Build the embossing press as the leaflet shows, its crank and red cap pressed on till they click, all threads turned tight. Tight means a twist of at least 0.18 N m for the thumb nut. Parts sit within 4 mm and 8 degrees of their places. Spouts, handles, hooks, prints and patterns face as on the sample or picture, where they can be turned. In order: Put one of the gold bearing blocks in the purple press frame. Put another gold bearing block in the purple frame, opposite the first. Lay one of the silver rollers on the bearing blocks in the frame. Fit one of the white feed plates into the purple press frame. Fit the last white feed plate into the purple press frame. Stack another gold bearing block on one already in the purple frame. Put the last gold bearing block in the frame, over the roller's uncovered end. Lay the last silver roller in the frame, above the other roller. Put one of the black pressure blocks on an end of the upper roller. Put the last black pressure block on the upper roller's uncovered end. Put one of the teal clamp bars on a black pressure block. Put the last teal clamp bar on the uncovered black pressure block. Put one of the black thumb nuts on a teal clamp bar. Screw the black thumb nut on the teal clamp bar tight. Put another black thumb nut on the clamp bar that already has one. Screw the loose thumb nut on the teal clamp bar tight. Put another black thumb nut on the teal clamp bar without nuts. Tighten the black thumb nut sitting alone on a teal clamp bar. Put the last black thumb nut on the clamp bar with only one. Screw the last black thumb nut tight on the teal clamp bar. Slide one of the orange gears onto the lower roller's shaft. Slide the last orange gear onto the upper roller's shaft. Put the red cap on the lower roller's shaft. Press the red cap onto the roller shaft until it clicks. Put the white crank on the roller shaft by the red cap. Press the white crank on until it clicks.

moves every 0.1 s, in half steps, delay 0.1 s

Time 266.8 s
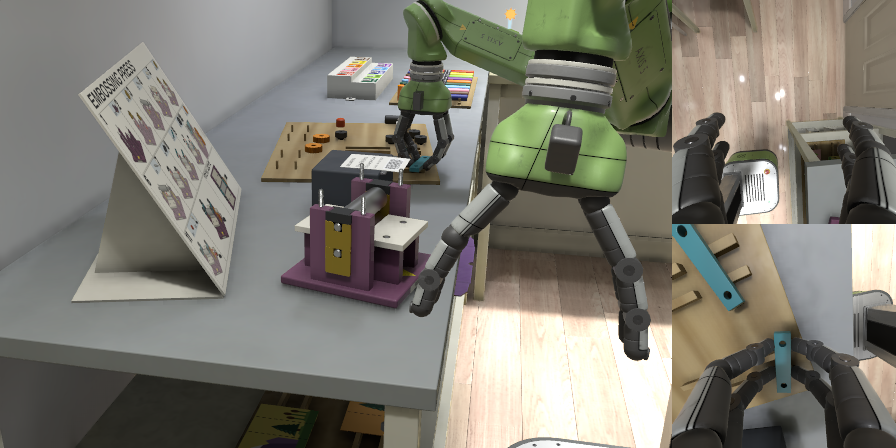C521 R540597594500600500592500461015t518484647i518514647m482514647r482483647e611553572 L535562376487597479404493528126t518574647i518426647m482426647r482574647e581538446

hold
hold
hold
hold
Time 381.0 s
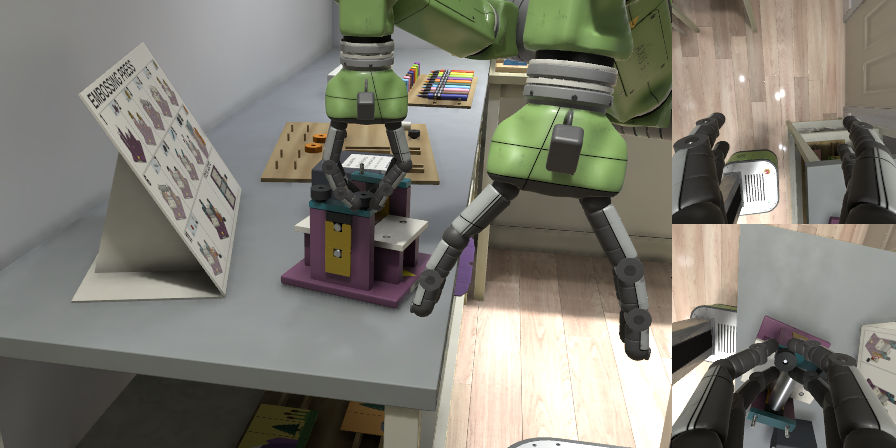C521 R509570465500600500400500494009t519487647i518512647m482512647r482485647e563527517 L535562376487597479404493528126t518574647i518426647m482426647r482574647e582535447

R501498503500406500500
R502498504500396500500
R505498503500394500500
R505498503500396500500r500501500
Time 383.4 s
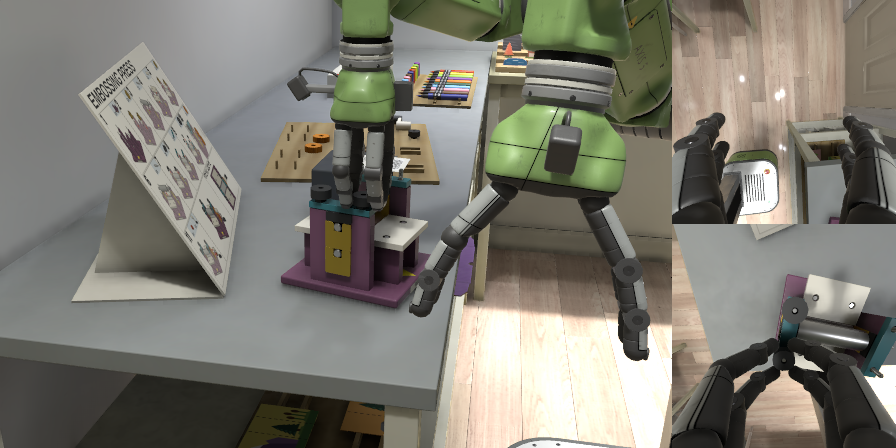C521 R508570465500600501506499600009t519487647i518512647m482512647r482487647e564517518 L535562376487597479404493528126t518574647i518426647m482426647r482574647e582535447

hold
hold
hold
Rt500505500i500494500m500495500r500506500
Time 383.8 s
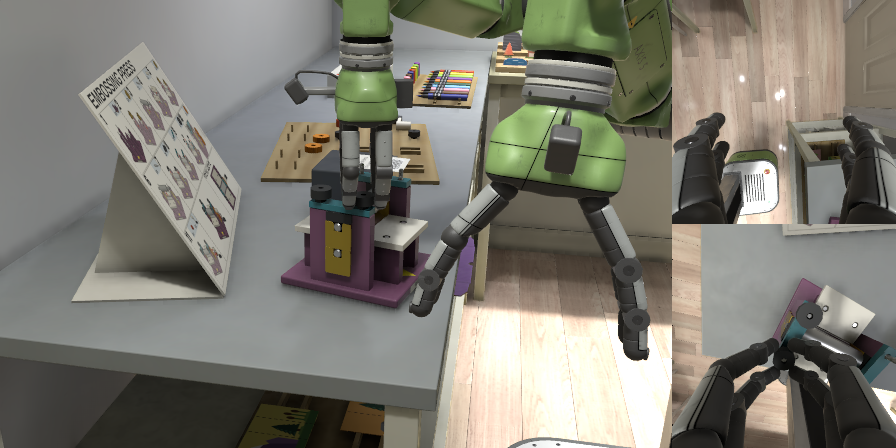C521 R509570465500600501496499600009t519487647i518512647m482512647r482487647e564517518 L535562376487597479404493528126t518574647i518426647m482426647r482574647e582535447

hold
Rt500505500i500494500m500494500r500506500
Ri500498499r500503499
Rt500510495i500484492m500485493r500515493
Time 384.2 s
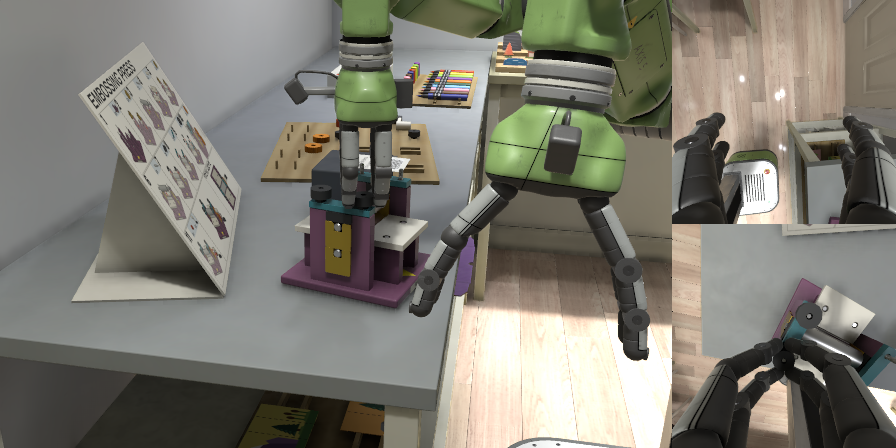C521 R508570465500600501496499600000t519493647i518508647m482507647r482493647e564517518 L535562376487597479404493528126t518574647i518426647m482426647r482574647e582535447

Rt500517491i500475486m500477487r500524486
Rt500517491i500474486m500476486r500525486
Rt499519490i500471483m500473483r500528483
Rt499521487i500468479m500471480r500530480
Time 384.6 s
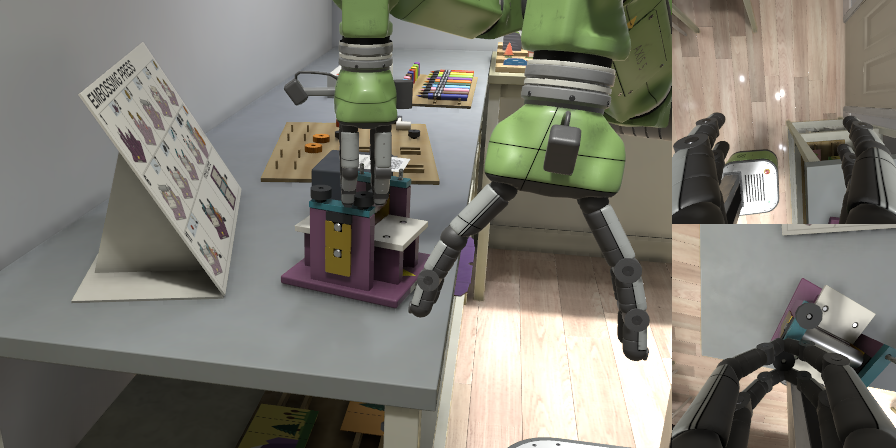C521 R508570466500600501496499600000t519495645i518505646m482504645r482497645e564517518 L535562376487597479404493528126t518574647i518426647m482426647r482574647e582535447

hold
R503498502500524500500m500471481
R503498502499564502500
R503496502499592502500
R503498502500602500500t500524485i500465475m500466476r500532477
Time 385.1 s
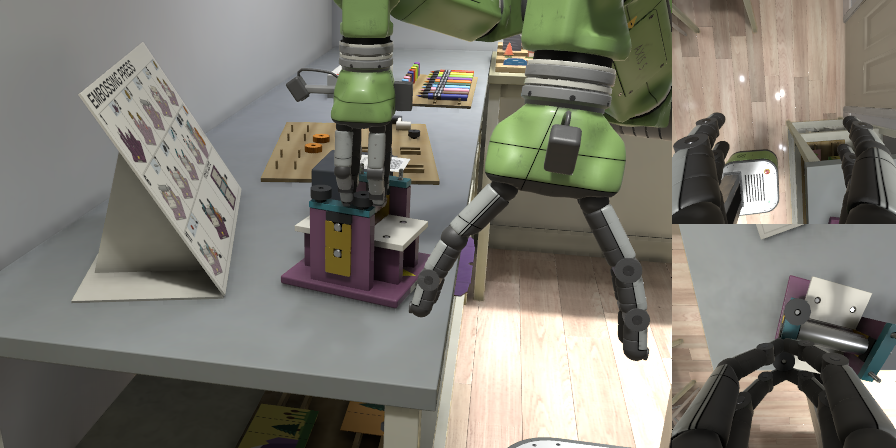C521 R509570466500600500545500589000t519496645i518502645m482506646r482498645e565520518 L535562376487597479404493528126t518574647i518426647m482426647r482574647e582535447

R503496499500604500500t500522487i500468478m500466477r500531479
R503496502500604500500t500521488i500472482m500469480r500528482
R503496502500604500500t499525485i500469478m500464475r500530478
R503496502500604500500t499529481i500466474m500460470r500533474
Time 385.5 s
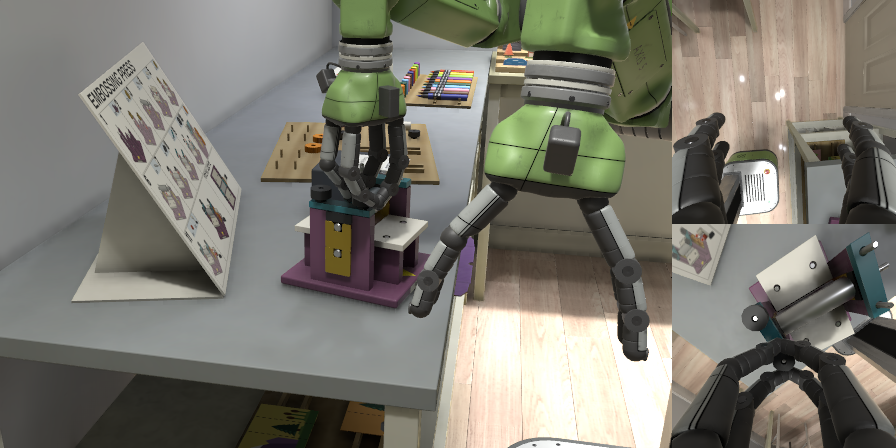C521 R508570465500600500591500541000t519493647i518501644m482508647r482500644e564522517 L535562376487597479404493528126t518574647i518426647m482426647r482574647e582535447

R503498502500604500500t499532478i500463469m500456465r500536470
R503498502500604500500t500529480i500468474m500459469r500533474
R503498502500604500500t500532478i500465471m500455465r500535471
R503498502500604500500m500455464
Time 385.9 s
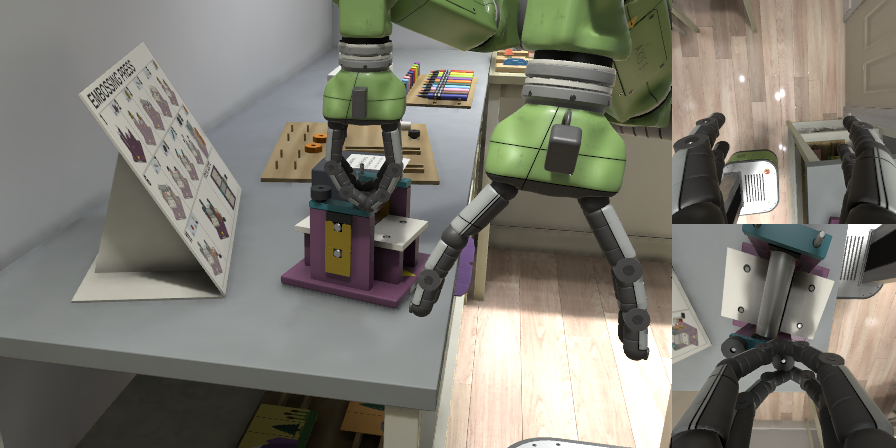C521 R508570465500600500594500465000t519492647i518498643m482509647r482501643e563524517 L535562376487597479404493528126t518574647i518426647m482426647r482574647e582535447

R503498502500604500500t500531480i500469475m500458469r500532475
R503498502500604500500t500533477i500466471m500455464r500535471
R502498504502606501500t500534477
R502498504500606500500m500454464
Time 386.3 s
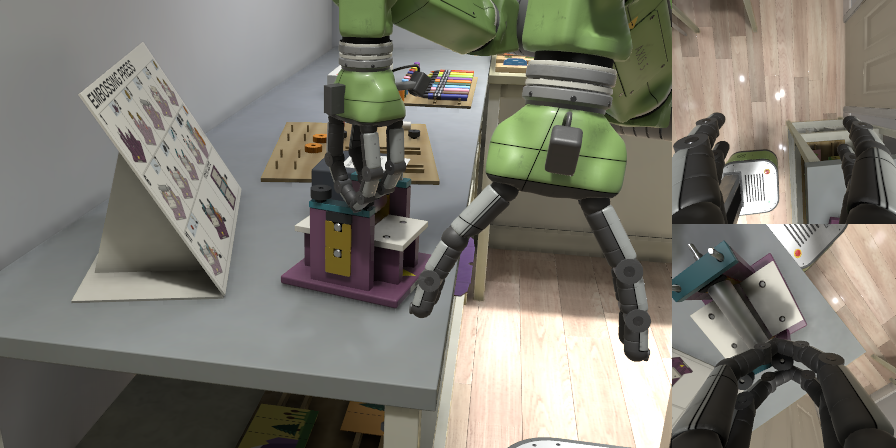C521 R508570465500600500533500406000t519491647i518498643m482510648r482503643e563525517 L535562376487597479404493528126t518574647i518426647m482426647r482574647e582535447

R504498505500606500500i500466472r500533472
R504498505500604500500
R505500503500606500500
R504506505500606500500r500531473
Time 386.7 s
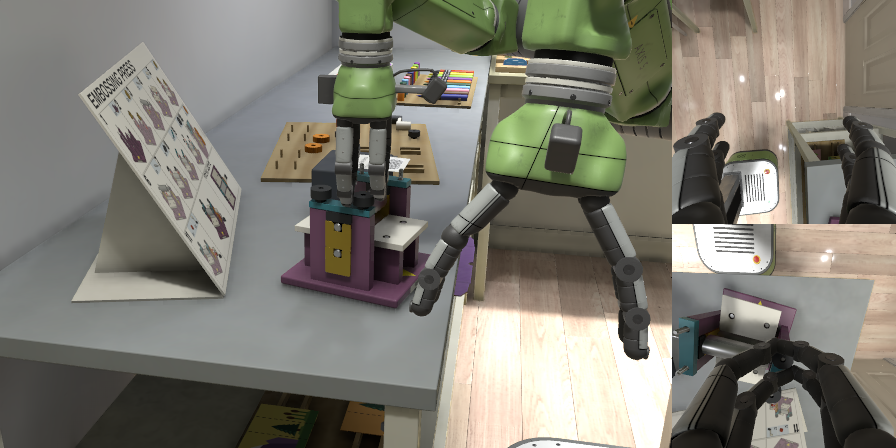C521 R508569465500600500466500406000t519493647i518498643m482512648r482504642e563526517 L535562376487597479404493528126t518574647i518426647m482426647r482574647e582535447

R504508505500604500500
R504508505501604498500m500452463 L501498503
R504508505501604498500
R506508506500604500500
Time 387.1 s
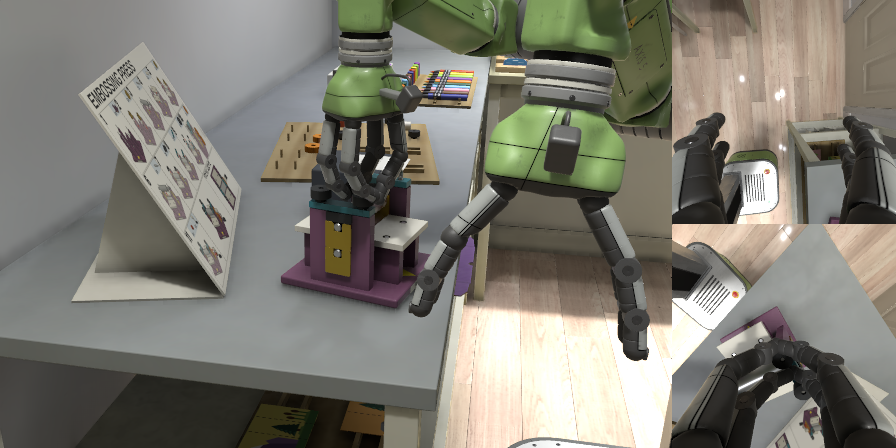C521 R508569465500600500406500466000t519492647i518498643m482511648r482504642e563526517 L535562376487597479404493528126t518574647i518426647m482426647r482574647e582535447

R507508504500580500500
R507508504501540498500
R505508503
hold
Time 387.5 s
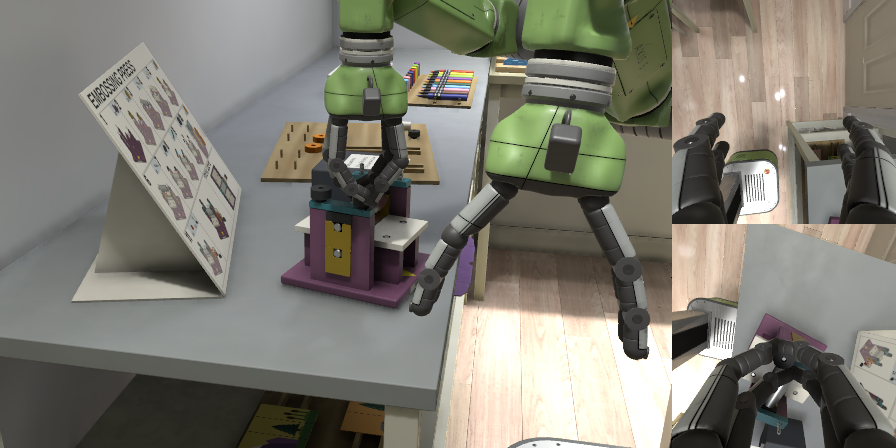C521 R508569465500600500400500493000t519492647i518498643m482511648r482504642e563526517 L535562376487597479404493528126t518574647i518426647m482426647r482574647e582535447

hold
Rt499530481i500470477m500456468r500527478
Rt499513491i500491492m500476485r500507493
Rt500492498i500517503m500503497r500481503
Rt500485499i500527504m500514499r500472505
Ri500526506r500473506
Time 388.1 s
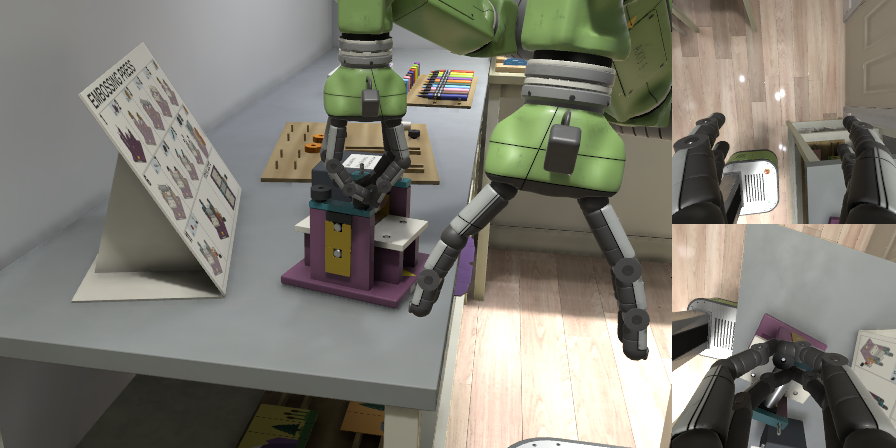C521 R508569465500600500400500493006t519484646i518506643m482514646r482498641e563526517 L535562376487597479404493528126t518574647i518426647m482426647r482574647e582535447

Ri500521504r500472506
Ri500508501r500489501
Rr500497500
R502498504499474502500r500502500
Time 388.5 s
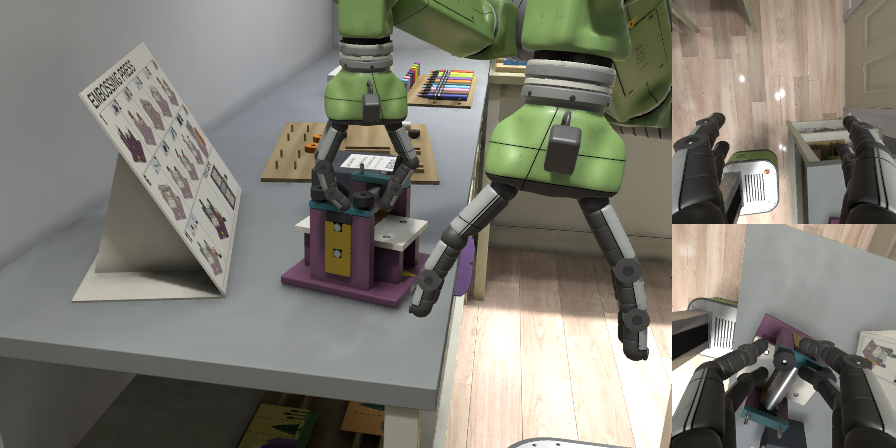C521 R509570465500600500400500493034t519475646i518526646m482525647r482473646e563527517 L535562376487597479404493528126t518574647i518426647m482426647r482574647e582535447

R502498504499432502500
R503498502500402500500
R503498502501392498500
R503498502500390500500
